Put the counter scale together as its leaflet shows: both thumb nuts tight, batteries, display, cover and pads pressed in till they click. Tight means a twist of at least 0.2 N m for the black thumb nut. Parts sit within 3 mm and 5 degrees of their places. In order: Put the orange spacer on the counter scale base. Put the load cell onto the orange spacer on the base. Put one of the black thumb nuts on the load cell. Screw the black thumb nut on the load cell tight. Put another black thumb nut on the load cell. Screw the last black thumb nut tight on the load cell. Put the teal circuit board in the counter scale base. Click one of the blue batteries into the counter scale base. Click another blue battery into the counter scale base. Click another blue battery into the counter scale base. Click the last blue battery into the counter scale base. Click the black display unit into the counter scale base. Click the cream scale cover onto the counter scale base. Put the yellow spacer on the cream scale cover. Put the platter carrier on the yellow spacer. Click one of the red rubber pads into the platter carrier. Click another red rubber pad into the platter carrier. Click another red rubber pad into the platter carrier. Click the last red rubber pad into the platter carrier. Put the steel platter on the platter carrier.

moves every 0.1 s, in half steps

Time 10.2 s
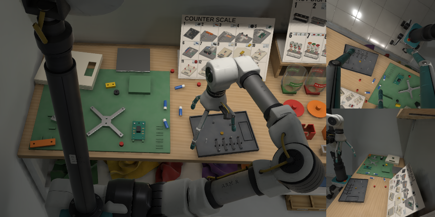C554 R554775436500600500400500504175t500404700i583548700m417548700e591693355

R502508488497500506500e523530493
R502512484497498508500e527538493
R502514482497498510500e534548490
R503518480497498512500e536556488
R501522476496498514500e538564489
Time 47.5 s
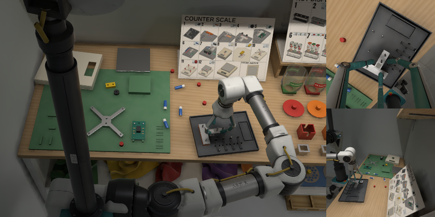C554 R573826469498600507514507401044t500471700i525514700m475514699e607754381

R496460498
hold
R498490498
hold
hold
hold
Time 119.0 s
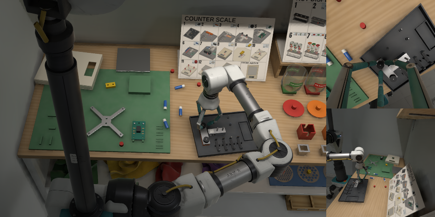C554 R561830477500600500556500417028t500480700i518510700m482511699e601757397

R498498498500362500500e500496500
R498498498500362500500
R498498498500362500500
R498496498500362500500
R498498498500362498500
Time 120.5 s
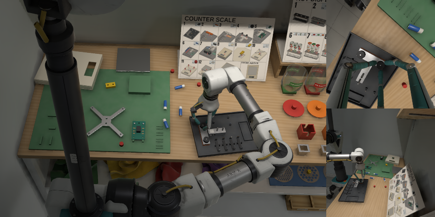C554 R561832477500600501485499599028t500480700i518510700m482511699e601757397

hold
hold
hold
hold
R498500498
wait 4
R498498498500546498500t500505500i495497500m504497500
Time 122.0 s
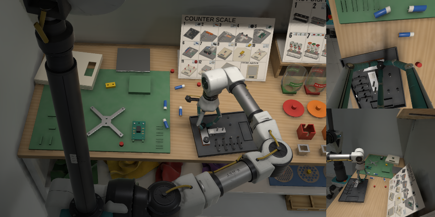C554 R561833477500600500563500577020t500483699i514508700m486508699e601757397

R498496500502638500500t500517494i479490491m518489492
R498496500502638500500t500520493i475487489m523488490
R498496500502638500500t500522492i473485488m526488489e500498500
R498496500502638500500i474484488
R500494500502640500500
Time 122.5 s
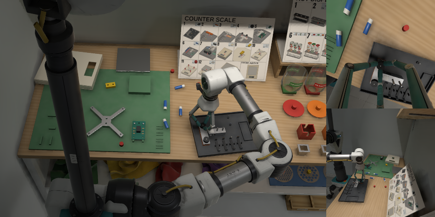C554 R561833477500600500600500495018t500484699i513508699m486507698e601757397

R500496500502640500500
R500496500500640500500
R500496500500638500500
R500494500500638500500e500498500
R500494500502638500500
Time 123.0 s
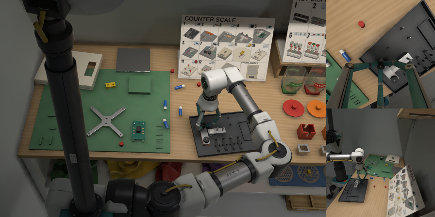C554 R561833477500600500537500407018t500485698i514508699m486507698e601758397

R500494500502638500500
R500496500502638500500
R500496498500640500500
R500494498500640500500t500519493i474483488m526488489e500498500
R500494498500638500500
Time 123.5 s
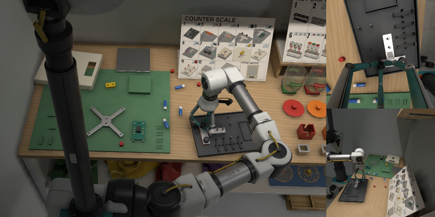C554 R561833477500600500438500421018t500485698i514508699m487508698e601758397

R500494498500638500500
R500496498500638500500
R500496498502640500500
R498496498502638500500t500518493m524487489
R499494496500638500500e500500500
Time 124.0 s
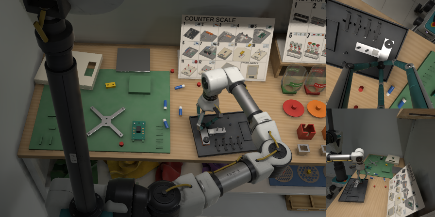C554 R561833477500600501401500514018t500485698i516507700m488509698e601758397

R499494496500638500500i472485488m522486490
R498494498500632500500t500519493i471485487m524486489
R496494498500592500500
R496494498500548500500t500516494i475487489m520488491
Rt500513496i479489492m516491494
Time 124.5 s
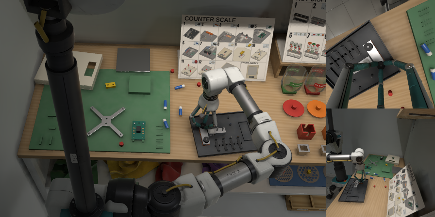C554 R562833477500600500442500581018t500485698i515508699m487508698e601758397

Ri478489491
Rm517491493
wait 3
R496492499
Rt500513496i479490492m516492494
hold
Rt500514495i478489491m517491493
Rt500516495i476488490m519490492
Rt500518493i474487488m522489490
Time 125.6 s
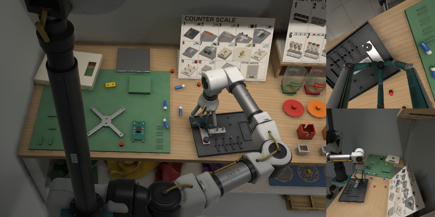C554 R561833477500600500443500582019t500484699i515508700m487508699e601758397

Rt500509497i486493495m511494496
Rt500499500i500500501m500500501
Ri501501500m499501500
R496494498t500499500i501501500m499501500
Rt500499499i501501499m499501499
Rt500499500
Ri501501500
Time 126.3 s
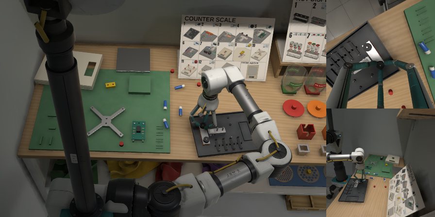C554 R561832477500600500443500582025t500480699i517509699m484509699e601758397

hold
R498496498500476500500
R498492498500432500500
R498488498500390500500e502492496
R498486498500370500500i501500500m499501501
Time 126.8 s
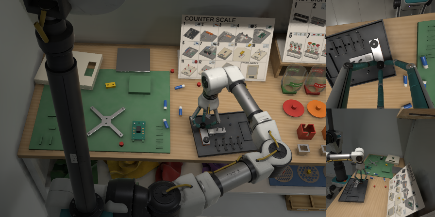C554 R561831477500600500414500551026t500480699i517510700m484509699e601758397

R498488498500364500500m498501501
R498492498500362498500t500499500i501501500
R498496498500362498500
R498496498500362498500
R498496498500362500500
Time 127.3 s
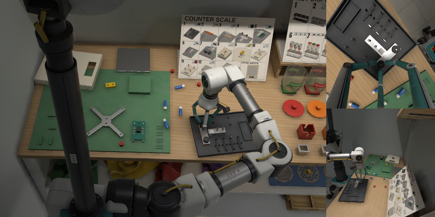C554 R561830477500600500412500452028t500479699i518511700m483510699e601757397

R498496500500362500500e500498500
R498496498500362500500
R498496500500362500500
R498498498500362498500
R498498498500362498500e500496500
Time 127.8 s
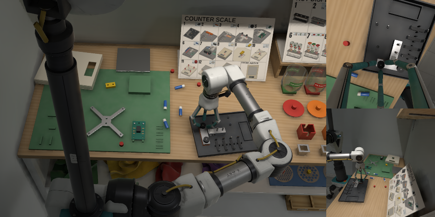C554 R561830477500600500497500400028t500479699i518511700m483510699e601757397

R498498498500360500500
R498496498500360500500
R498496498500362500500
R498496498500362500500
R496496498500362500500
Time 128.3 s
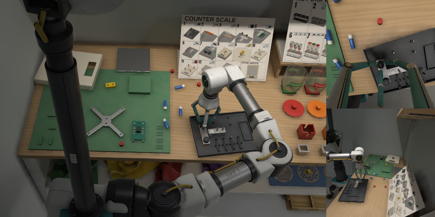C554 R561830477500600500585500447028t500479699i518511700m483510699e601757397

R498498498500362500500e500496502
R498498498500362498500
R498498498500362498500
R498496498500362500500
R498496498500362500500
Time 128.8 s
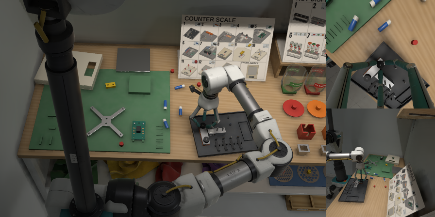C554 R561830477500600500589500547028t500479699i518511700m483510699e601756397

R498498500500362500500
R498500500500362500500
R498504500500362498500e500498500
R498508498500362498500
R498508498500386498500
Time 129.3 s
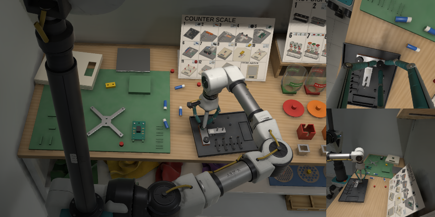C554 R561831477500600501515499599028t500479699i518511700m483510699e601756397

R498504498500430500500
hold
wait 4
R498498498
R498500498
hold
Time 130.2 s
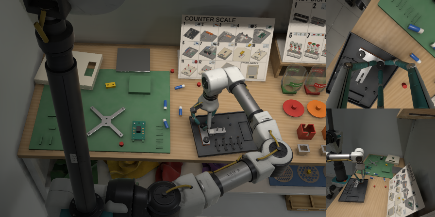C554 R561832477500600501485499599028t500479699i518511700m483510699e601757397

hold
hold
R498498498500546500500t500502500i497498500m502499500
R498498498500592500500t500504500i495497500m504498500
R498498498500626500500t500504500i495497500m504498500
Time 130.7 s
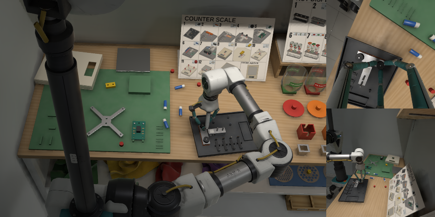C554 R561833477500600501507499600024t500481699i516509700m485509700e601757397

R498498498500636500500t500501500i498499499m501499500e500500500
R496498498500638500500t500512496i483492493m515491494
R496498499500638500500t500523491i470484486m528483486
R498496500502638500500t500526489i467482484m531481484
R498496500502638500500t500524490i469482485m530483485
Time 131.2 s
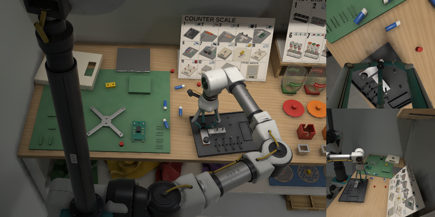C554 R561833477500600500589500546018t500484698i513508699m486506699e601757397

R498496500502638500500m531484485e500498500
R498496500502638500500t500524491i469480484m533484484
R500496502502640500500t500525490i468479483m534483483
R500496500502640500500
R500496502502640500500
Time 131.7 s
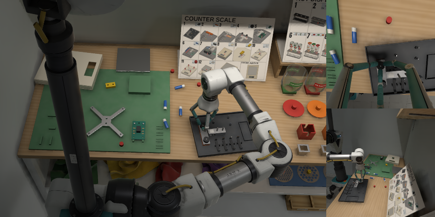C554 R561833477500600500584500446018t500484698i513508699m486507699e601757397

R500496502502638500500
R500494500502638500500e500498500
R500494500500638500500i467478482m535483482
R502494500500638500500
R502496500502638500500
